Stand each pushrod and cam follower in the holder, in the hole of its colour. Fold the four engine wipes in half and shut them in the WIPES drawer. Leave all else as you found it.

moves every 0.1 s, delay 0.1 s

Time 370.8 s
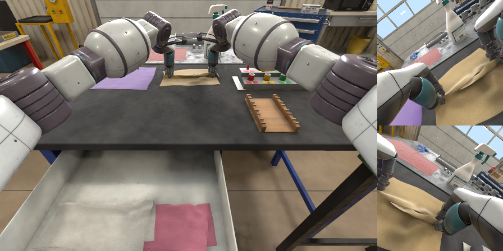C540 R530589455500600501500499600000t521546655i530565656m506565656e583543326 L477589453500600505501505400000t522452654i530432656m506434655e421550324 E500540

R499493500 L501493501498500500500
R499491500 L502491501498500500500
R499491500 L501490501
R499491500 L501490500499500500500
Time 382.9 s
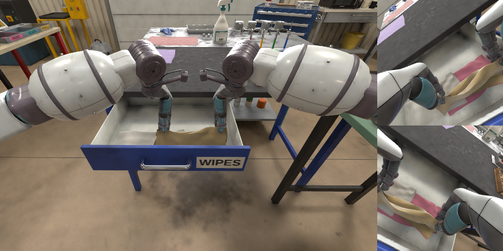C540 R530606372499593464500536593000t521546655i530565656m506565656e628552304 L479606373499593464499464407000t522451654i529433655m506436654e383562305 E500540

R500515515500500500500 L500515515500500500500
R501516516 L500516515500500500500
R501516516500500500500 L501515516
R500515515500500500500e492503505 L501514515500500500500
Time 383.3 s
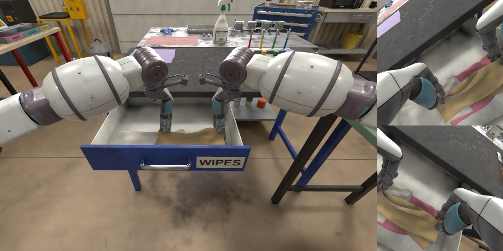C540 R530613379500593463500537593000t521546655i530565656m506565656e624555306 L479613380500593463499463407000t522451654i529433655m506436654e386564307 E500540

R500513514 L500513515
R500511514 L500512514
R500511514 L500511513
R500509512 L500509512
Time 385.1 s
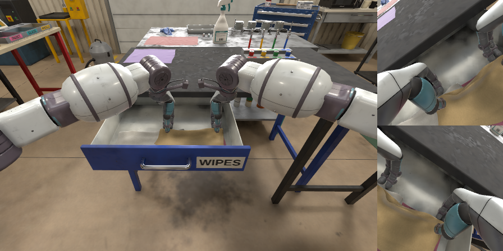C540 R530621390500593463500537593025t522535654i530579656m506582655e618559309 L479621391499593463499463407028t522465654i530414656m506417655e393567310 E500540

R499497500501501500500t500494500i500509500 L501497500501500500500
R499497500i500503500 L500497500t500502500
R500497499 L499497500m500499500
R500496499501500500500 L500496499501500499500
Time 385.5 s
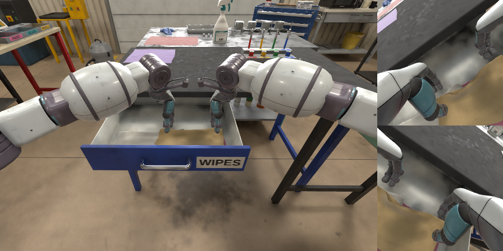C540 R530619390499593464501536593046t521525654i530591655m506591654e619558309 L479619391499593464499464407046t521475653i530409655m506408654e392567310 E500540

R500493498 L500493498
R500490497502500500500 L500490497502500500500e495493499
R500486496503500500500e507490497 L500486496503500500500
R501485495504500500500 L500484495504500500500
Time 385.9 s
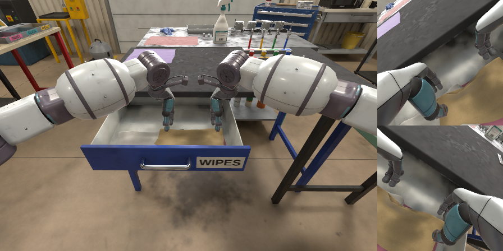C540 R530616389499594466501534594046t521525654i530591655m506591654e620557309 L479616390500594466499466406046t521475653i530409655m506409654e391565310 E500540

R500482495504500500500 L500482495504500500500
R499481495504500500500 L500481494504500500500
R500480495505500500500 L500480494505500500500
R501480494505500500500 L499480494505500500500
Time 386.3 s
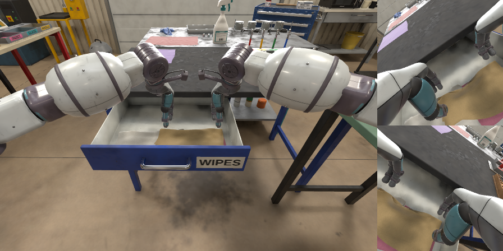C540 R530608388499596473501527596046t521525654i530591655m506591654e623553307 L479608388500596473499473404046t521475653i530409655m506409654e388562308 E500540

R500481494504500500500 L499482495504500500500
R499485496503500500500 L500485496503500500500
R500490498502500500500 L500490498502500500500
R500495499 L500495499e498494500
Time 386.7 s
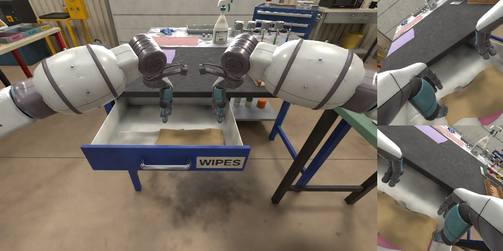C540 R530600386499598479501521598046t521525654i530591655m506591654e626551305 L479600386500598479499479402046t521475653i530409655m506409654e385560307 E500540

R500498500 L500498500
L500499500
hold
hold
R500498500501500499500 L502501500
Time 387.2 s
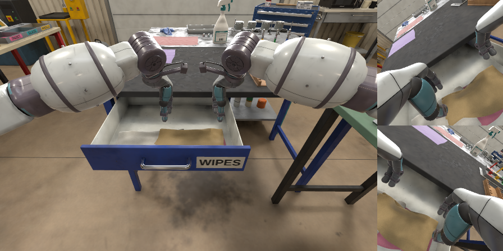C540 R530600385499598479501521598046t521525654i530591655m506591654e626550305 L479600386500598479499479402046t521475653i530409655m506409654e384559307 E500540

R501494500502500499500 L504503501499500500500
R502487500503500500500e504491498 L507506501498500500500
R503481501504499500500 L511508502497500500500
R503475501505499500500 L515510502496500501500
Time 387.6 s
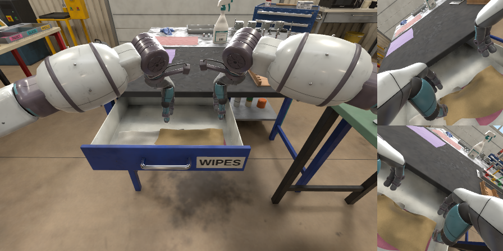C540 R531595386500599484501516599046t521525654i530591655m506591654e628547304 L482602386500597476499476403046t521475653i530409655m506409654e387560309 E500540

R503473501505500500500 L516511502495500501500
R503475502505500500500 L516512502495500500500
R503477503505500500500 L514512502496500500500
R502480503505500499500e503490498 L512513501498500500500
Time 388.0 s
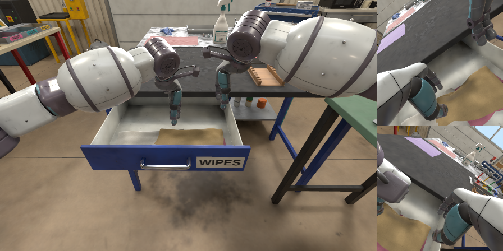C540 R532584387500600492501508600046t521525654i530591655m506591654e629544303 L489607387500595469499469405046t521475653i530409655m506409654e395562313 E500540

R501483503504500499500e503490498 L511514500498500500500
R500484503503500500500 L510514499
R500486504503500500500 L509514500499500500500
R500490504503500500500 L506512499
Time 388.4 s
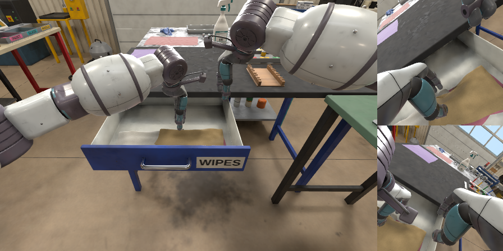C540 R532577389500600497501503600046t521525654i530591655m506591654e630541303 L493613387499594467499467406046t521475653i530409655m506409654e398564314 E500540

R500493504502500500500 L504510498
R500495503501500500500 L503508497500500500500
R499497503501500500500 L502507496
R500499503 L501506495
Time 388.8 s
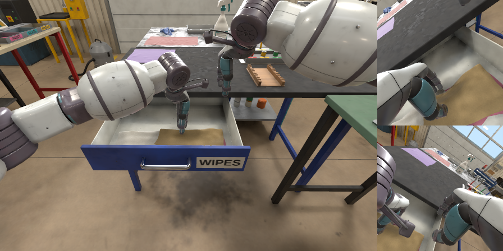C540 R532574390500600499501501600046t521525654i530591655m506591654e630540303 L495617386499594466499466406046t521475653i530409655m506409654e400567314 E500540

R500499503501500500500 L501505494e497500499
R500499503 L501503493e497499499
L500501493e496500498
R500500502 L499501493
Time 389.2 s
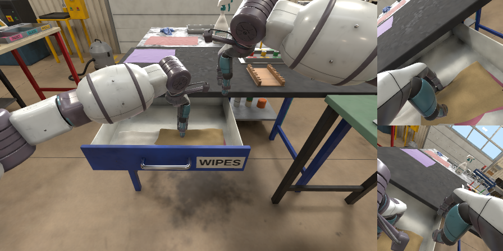C540 R532574392500600500501500600046t521525654i530591655m506591654e629540304 L495619383499594466499466406046t521475653i530409655m506409654e399567313 E500540

R500500502 L499501492
R500500502 L500501492
R500500502 L500501493
R500500502 L500500494
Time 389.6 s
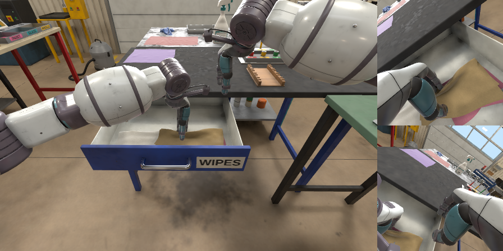C540 R532574392500600500501500600046t521525654i530591655m506591654e629540304 L495619380499594466499466406046t521475653i530409655m506409654e397568312 E500540

L500500495
R500500501 L500500497
hold
L500500500
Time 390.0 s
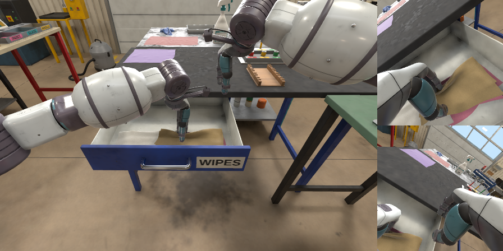C540 R532574393500600500501500600046t521525654i530591655m506591654e629540304 L495619378499594466499466406046t521475653i530409655m506409654e396568312 E500540

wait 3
L500501499
L500502499499500500500
L500503499
hold
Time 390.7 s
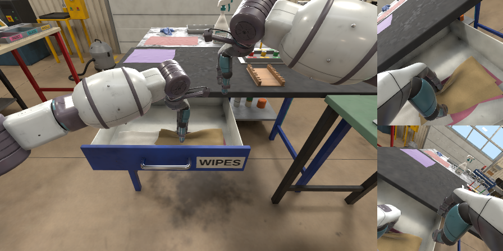C540 R532574393500600500501500600046t521525654i530591655m506591654e629540304 L495620378499594466499466406046t521475653i530409655m506409654e396568312 E500540

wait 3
Li500499499
hold
Lm500499500
hold
hold
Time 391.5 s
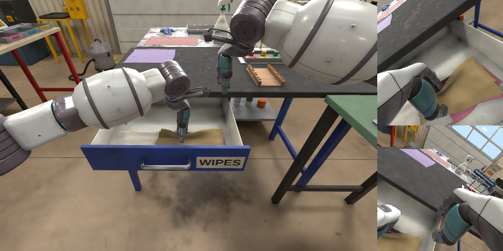C540 R532574393500600500501500600046t521525654i530591655m506591654e629540304 L495620378499594466499466406046t521475653i530408654m506409654e396569312 E500540

L500500501
L500500503i500501501m500499501
L500500505
L500500506
L500500507
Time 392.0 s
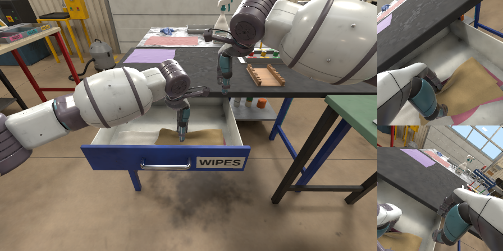C540 R532574393500600500501500600046t521525654i530591655m506591654e629540304 L495620379499594465499465406046t521475653i530409655m506408655e397568312 E500540

L500501508
L500501508m500501499
L501500508
L501500508
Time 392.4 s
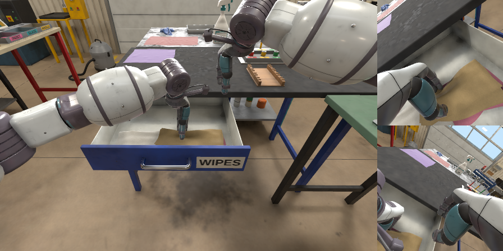C540 R532574393501600500501500600046t521525654i530591655m506591654e629540304 L495620383499594465499465406046t521475653i530409655m506409654e399568313 E500540

L501501508
L500501507
L500501507e502497502
L500501506e501497501
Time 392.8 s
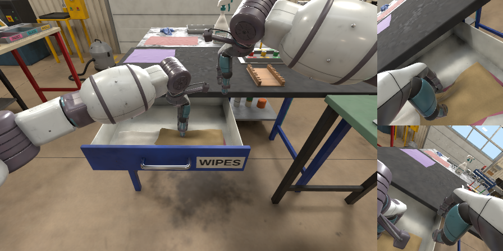C540 R532574393500600500501500600046t521525654i530591655m506591654e629540304 L495620386499594465499465406046t521475653i530409655m506409654e400568314 E500540

L500501504e502499501
L500501503
hold
L500500500
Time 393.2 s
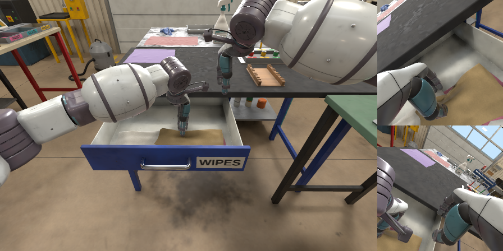C540 R532574393500600500501500600046t521525654i530591655m506591654e629540304 L495621388499594465499465406046t521475653i530409655m506409654e401567314 E500540

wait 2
L499498500
L499495500
L498491499
L498487499500499499500
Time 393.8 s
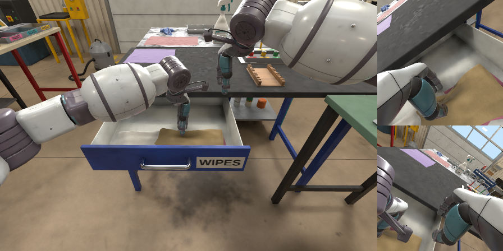C540 R532574393500600500501500600046t521525654i530591655m506591654e629540304 L495620387499594466499466406046t521475653i530409655m506409654e401567314 E500540

L497484499
L496484497500500500500
L495487493
L494491488
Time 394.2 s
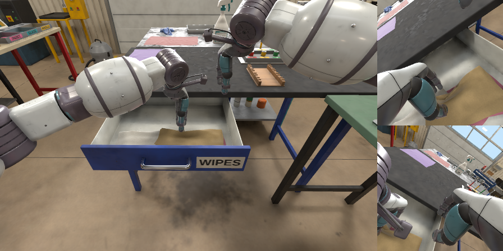C540 R532574393500600500501500600046t521525654i530591655m506591654e629540304 L493613387501594466500466406046t521475653i530409655m506409654e399565314 E500540

L492494485e486495494
L491495483
L492497483
L493501483
